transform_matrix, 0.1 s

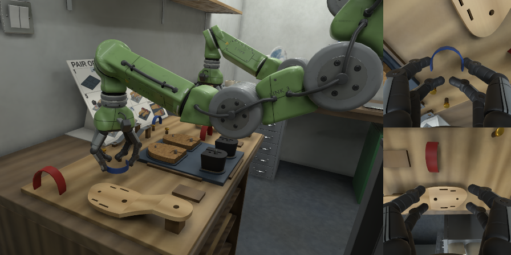R 481 -258 113, 0 0 -100, 100 0 0, 73, tips 19 -45 146, 18 44 146, -18 44 146, -18 -45 147. L 562 188 49, 1 0 -100, 56 83 0, 51, tips 19 33 147, 18 -34 147, -18 -12 142, -18 11 142. Base. Camera 155 671 365, 36 -87 -33, -91 -41 7
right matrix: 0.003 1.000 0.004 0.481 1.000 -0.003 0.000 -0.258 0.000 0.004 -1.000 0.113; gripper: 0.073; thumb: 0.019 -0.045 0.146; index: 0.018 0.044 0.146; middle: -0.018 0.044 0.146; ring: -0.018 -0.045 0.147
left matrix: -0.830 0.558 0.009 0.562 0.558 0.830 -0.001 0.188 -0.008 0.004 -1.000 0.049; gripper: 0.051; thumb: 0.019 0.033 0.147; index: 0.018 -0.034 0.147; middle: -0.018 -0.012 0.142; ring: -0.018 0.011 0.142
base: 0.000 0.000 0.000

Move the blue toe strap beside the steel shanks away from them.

right gripper: 0.072; middle: -0.018 0.045 0.146; ring: -0.018 -0.044 0.147
left matrix: -0.977 0.214 0.004 0.550 0.214 0.977 -0.004 0.178 -0.005 -0.003 -1.000 0.048; gripper: 0.037; thumb: 0.019 0.025 0.145; index: 0.018 -0.022 0.144; middle: -0.018 -0.023 0.145; ring: -0.018 0.023 0.145
